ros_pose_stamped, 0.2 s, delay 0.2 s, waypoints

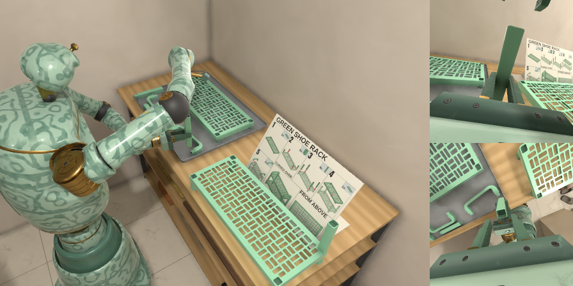R 523 1 1063, 0 0 -100, -26 -97 0, 42. L 523 -1 931, 97 -25 0, -25 -97 1, 24. Base. Camera 82 -937 1825, 38 63 -68, 85 -53 -1
right_pose: {position: {x: 0.5234, y: 0.0013, z: 1.0630}, orientation: {x: 0.992, y: -0.129, z: 0.000, w: 0.002}}
right_gripper: {position: 0.0422}
left_pose: {position: {x: 0.5232, y: -0.0008, z: 0.9311}, orientation: {x: 0.700, y: -0.088, z: 0.703, w: 0.091}}
left_gripper: {position: 0.0237}
base: {forward: 0.0000, left: 0.0000, turn_left: 0.000}

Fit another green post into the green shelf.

right_pose: {position: {x: 0.5252, y: -0.0005, z: 1.0621}, orientation: {x: 0.992, y: -0.129, z: 0.000, w: 0.002}}
left_pose: {position: {x: 0.5251, y: -0.0023, z: 0.9301}, orientation: {x: 0.701, y: -0.088, z: 0.702, w: 0.091}}
left_gripper: {position: 0.0000}
